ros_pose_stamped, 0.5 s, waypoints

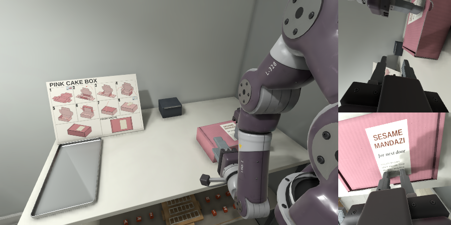R 478 -34 949, 2 1 -100, 5 -100 0, 28. L 406 126 994, 98 -15 -8, -8 1 -100, 40. Base. Camera 15 412 1418, 82 -22 -53, -26 -96 -1
right_pose: {position: {x: 0.4780, y: -0.0337, z: 0.9494}, orientation: {x: -1.000, y: -0.025, z: -0.012, w: 0.003}}
right_gripper: {position: 0.0278}
left_pose: {position: {x: 0.4056, y: 0.1259, z: 0.9935}, orientation: {x: -0.479, y: 0.559, z: -0.515, w: 0.439}}
left_gripper: {position: 0.0396}
base: {forward: 0.0000, left: 0.0000, turn_left: 0.000}

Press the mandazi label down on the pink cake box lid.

right_pose: {position: {x: 0.4797, y: -0.0653, z: 0.9994}, orientation: {x: -1.000, y: -0.021, z: -0.022, w: 0.005}}
left_pose: {position: {x: 0.4056, y: 0.1259, z: 0.9935}, orientation: {x: -0.478, y: 0.563, z: -0.513, w: 0.438}}
base: {forward: 0.0005, left: 0.0001, turn_left: 0.000}
